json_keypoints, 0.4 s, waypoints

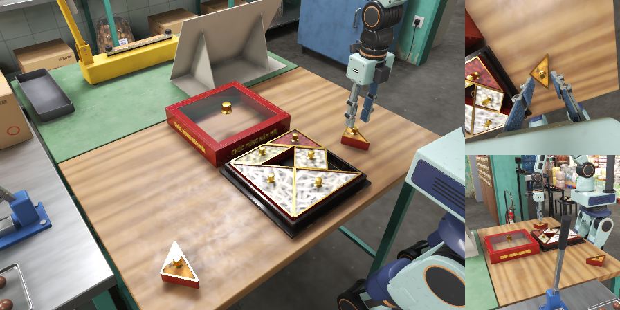R 375 -21 86, -1 0 -100, -5 -100 0, 44. Camera -163 701 656, 66 -39 -64, -52 -85 -2
{"arm": {"points": [375.6, -21.1, 205.6, 376.4, 10.7, 85.5, 373.2, -53.2, 85.6]}}

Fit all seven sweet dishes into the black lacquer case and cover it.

{"arm": {"points": [375.7, -21.1, 178.4, 376.2, 4.0, 58.4, 373.7, -46.4, 58.5]}}
